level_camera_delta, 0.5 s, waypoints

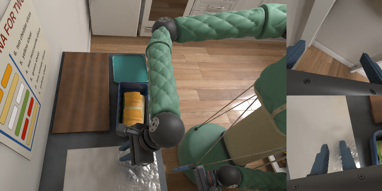R 23 588 157, -46 89 -6, -12 0 99, 22. L 277 824 98, -89 44 -12, -29 -34 90, 110. Camera 1559, 12 83 55, 99 -15 0

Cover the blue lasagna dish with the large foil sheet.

R473555501500499500500 L500500500500500500500
